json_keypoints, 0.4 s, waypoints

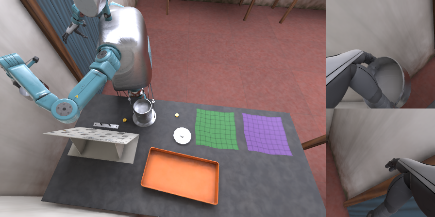R 421 -269 220, 0 -1 -100, 94 35 0, 96, tips 15 -33 110, 21 125 110, 4 127 111. L 472 296 332, -10 2 -99, -95 29 11, 96, tips 15 20 119, 21 -112 121, 4 -108 125. Base. Camera -167 843 965, -5 -51 -86, -100 7 2
{"right": {"points": [421.0, -267.5, 340.1, 367.0, -288.7, 220.1, 475.8, -248.5, 220.1], "thumb": [15.2, -32.7, 109.8], "index": [21.3, 125.5, 110.5], "middle": [3.9, 126.5, 111.5]}, "left": {"points": [484.2, 294.0, 451.3, 416.5, 313.1, 338.1, 526.9, 279.8, 325.9], "thumb": [14.9, 19.9, 118.9], "index": [20.9, -111.9, 120.7], "middle": [4.4, -108.3, 124.5]}, "base": [0.0, 0.0, 0.000]}

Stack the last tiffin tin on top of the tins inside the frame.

{"right": {"points": [420.7, -267.6, 340.4, 366.8, -288.7, 220.3, 475.6, -248.5, 220.5], "thumb": [15.1, -32.4, 110.2], "index": [21.2, 125.5, 110.4], "middle": [4.0, 126.0, 111.9]}, "left": {"points": [489.5, 278.2, 451.1, 422.4, 298.9, 337.8, 532.0, 262.9, 325.7], "thumb": [14.9, 15.9, 119.9], "index": [20.3, -105.4, 123.3], "middle": [4.2, -103.7, 125.2]}, "base": [-0.2, 0.0, 0.000]}
